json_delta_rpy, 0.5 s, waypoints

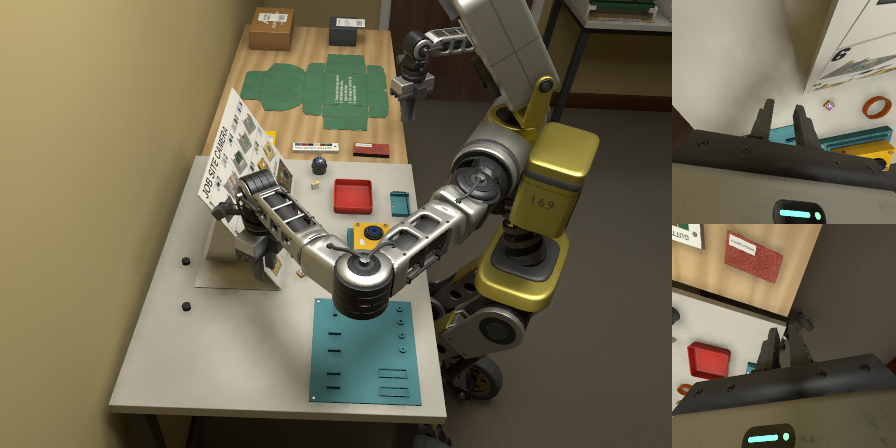R 360 -272 123, 0 0 -100, -50 -87 0, 14. L 382 398 101, 0 -1 -100, -1 -100 1, 28. Base. Camera -104 1038 942, 34 -66 -67, -87 -49 4

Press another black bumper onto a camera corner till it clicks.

{"right": {"position": {"x": -0.9, "y": -0.5, "z": -0.6}}, "left": {"position": {"x": 54.0, "y": 94.7, "z": -37.5}, "rotation": {"roll": 0.4, "pitch": -0.2, "yaw": 0.5}}, "base": {"forward": 0.1, "left": 0.0, "turn_left": 0.0}}
